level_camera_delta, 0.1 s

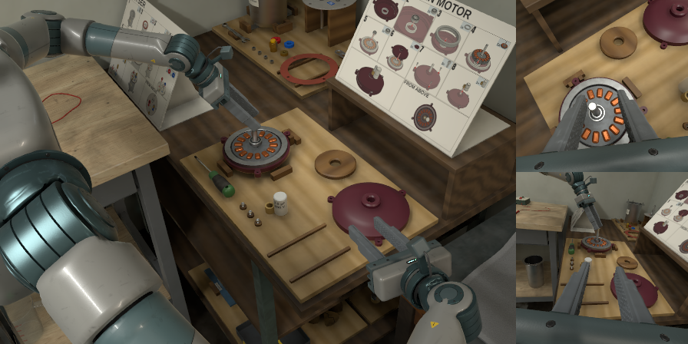R 136 802 738, -34 26 90, 93 0 36, 40. L -82 898 1230, 58 81 4, 8 0 -100, 49. Base. Camera 1055, -5 66 75, 100 8 0

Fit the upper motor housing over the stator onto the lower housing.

R501501500500500500500 L554492454500501496504 B500500500
